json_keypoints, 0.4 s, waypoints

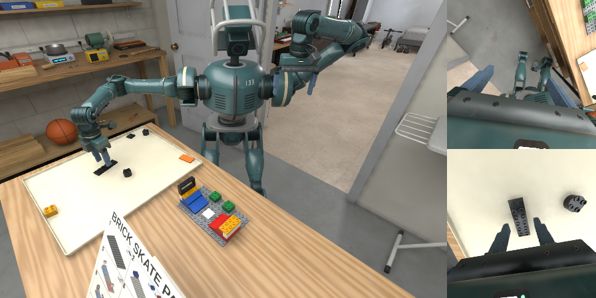R 339 -544 46, -1 0 -100, 48 88 0, 50. L 296 192 321, 0 0 -100, 0 -100 0, 110. Base. Camera 1036 -52 626, -80 0 -60, 0 100 0
{"right": {"points": [340.1, -543.7, 165.5, 322.7, -574.3, 45.7, 355.8, -513.1, 45.4]}, "left": {"points": [295.7, 191.8, 440.8, 295.7, 126.8, 320.8, 295.6, 256.8, 320.8]}, "base": [0.0, 0.0, 0.000]}

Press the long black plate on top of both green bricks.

{"right": {"points": [337.7, -545.0, 150.6, 321.3, -575.5, 30.6, 354.4, -514.3, 30.7]}, "base": [0.2, 0.1, 0.000]}
